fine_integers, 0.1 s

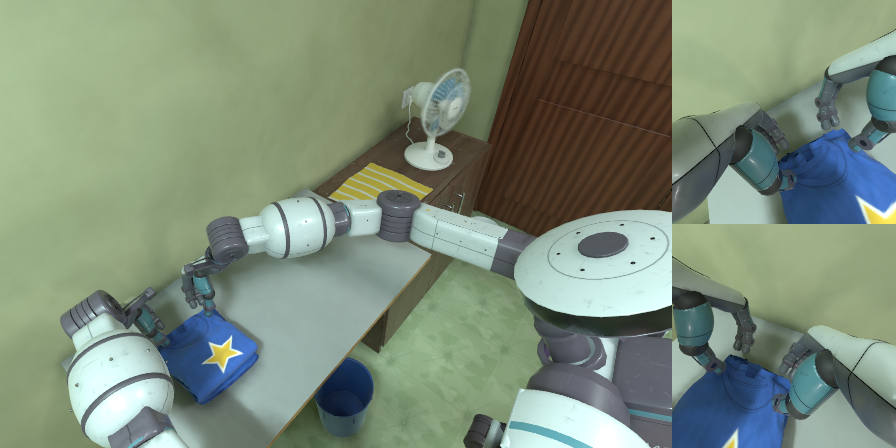R 900 195 98, -16 31 -94, 97 -13 -21, 38, tips 21 29 153, 30 87 155, 6 87 154. L 932 308 90, -28 -20 -94, -93 31 21, 39, tips 21 -28 153, 30 -87 154, 5 -88 155. Camera 267 518 970, 40 -61 -69, -84 -54 0
90041,19528,9848,-21331,-17994,-1078,3786,2145,2888,15306,2974,8692,15475,560,8735,15448,93236,30817,9028,16613,-22374,-134,3892,2117,-2817,15327,2961,-8715,15432,547,-8782,15453

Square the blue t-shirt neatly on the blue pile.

89537,19493,10630,-21551,-18306,-1517,3775,2138,2900,15306,2970,8685,15477,554,8786,15459,92630,30938,9909,16712,-22696,507,3884,2111,-2828,15327,2957,-8695,15428,544,-8762,15446
